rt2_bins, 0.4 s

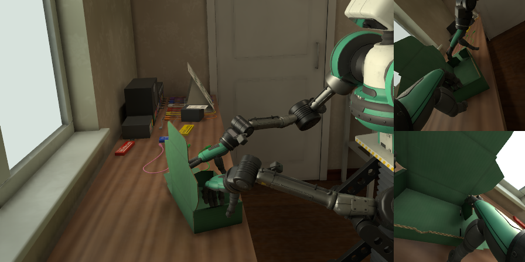R 562 -112 820, 13 13 -98, 99 8 14, 96, tips 15 -36 106, 21 130 107, 4 131 108, -13 130 105, -31 125 83. L 519 106 843, 10 -22 -97, -41 88 -24, 38, tips 15 -21 124, 21 -72 126, 3 -76 127, -12 -72 121, -28 -75 109. Base. Camera 571 1081 1371, 1 -96 -30, -100 0 -5

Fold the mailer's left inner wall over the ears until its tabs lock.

0 111 103 161 139 143 119 0 128 128 128 128 128 128 128 128 129 128 128 128 128 128 128 135 119 145 161 115 123 156 128 128 128 128 128 128 129 132 126 128 128 128 128 128 128 128 128 128
